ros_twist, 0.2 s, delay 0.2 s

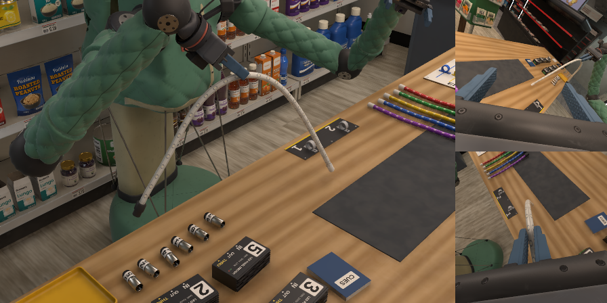R 674 -500 344, 36 61 -71, 86 -51 -1, 11. L 786 144 309, 40 -90 -16, -82 -43 37, 110. Camera 1272 -1365 828, -49 68 -54, 81 59 0

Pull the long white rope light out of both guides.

right_twist: {linear: {x: 0.000, y: 0.000, z: 0.000}, angular: {x: 0.00, y: 0.00, z: 0.00}}
right_gripper: {position: 0.000}
left_twist: {linear: {x: 0.000, y: 0.000, z: 0.000}, angular: {x: 0.00, y: 0.00, z: 0.00}}
left_gripper: {position: 0.110}
